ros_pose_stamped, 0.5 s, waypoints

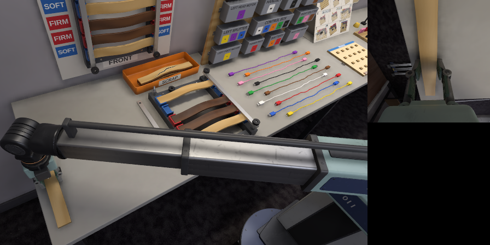R 812 -588 784, 0 0 -100, -100 2 0, 35. Base. Camera 726 -148 1517, -43 -47 -77, -84 53 14
pose: {position: {x: 0.8116, y: -0.5878, z: 0.7836}, orientation: {x: -0.700, y: 0.714, z: -0.002, w: 0.001}}
gripper: {position: 0.0352}
base: {forward: 0.0000, left: 0.0000, turn_left: 0.000}

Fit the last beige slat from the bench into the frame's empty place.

pose: {position: {x: 0.8116, y: -0.5878, z: 0.7995}, orientation: {x: -0.700, y: 0.714, z: -0.001, w: 0.001}}
gripper: {position: 0.0003}
base: {forward: -0.0001, left: 0.0000, turn_left: 0.000}
